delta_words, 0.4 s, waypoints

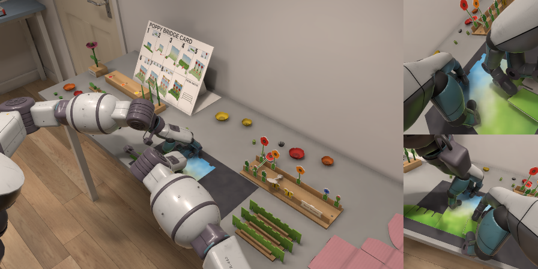R -155 895 856, -24 94 25, 72 0 69, 17, tips 25 33 133, 25 85 136, 9 56 78. L -111 920 969, 1 100 1, -96 1 -29, 25, tips 24 -27 133, 25 -89 135, 8 -54 93. Base. Camera 922, -3 64 77, 100 4 0

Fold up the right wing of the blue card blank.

R left 2 down 10 away 1 tipaway 0 close 16t499504499i501491496m500500501 L left 1 down 5 tipleft 1 open 2t500500500i499496503m501500500 B500500500
